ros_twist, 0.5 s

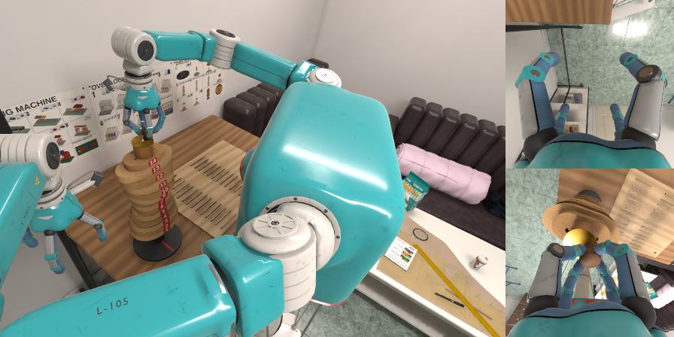R 451 -41 491, -1 1 -100, -69 -72 0, 24, tips 0 -17 122, 18 0 122, 0 20 123, -19 0 122. L 435 265 417, 2 0 -100, -88 -48 -1, 107, tips 0 60 123, 60 0 123, 0 -60 123, -61 0 123. Base. Camera 58 477 917, 13 -75 -65, -95 -28 13

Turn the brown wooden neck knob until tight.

right_twist: {linear: {x: 0.006, y: 0.013, z: 0.022}, angular: {x: 0.00, y: 0.00, z: 0.00}}
right_gripper: {position: 0.009}
right_thumb: {thumb_x: 0.000, thumb_y: 0.000, thumb_z: 0.000}
right_index: {index_x: 0.000, index_y: 0.000, index_z: 0.000}
right_middle: {middle_x: 0.000, middle_y: 0.000, middle_z: 0.000}
right_ring: {ring_x: 0.000, ring_y: 0.000, ring_z: 0.000}
left_twist: {linear: {x: 0.000, y: 0.000, z: 0.000}, angular: {x: 0.00, y: 0.00, z: 0.00}}
left_gripper: {position: 0.107}
left_thumb: {thumb_x: 0.000, thumb_y: 0.000, thumb_z: 0.000}
left_index: {index_x: 0.000, index_y: 0.000, index_z: 0.000}
left_middle: {middle_x: 0.000, middle_y: 0.000, middle_z: 0.000}
left_ring: {ring_x: 0.000, ring_y: 0.000, ring_z: 0.000}
cmd_vel: {linear: {x: 0.000, y: 0.000}, angular: {z: 0.000}}
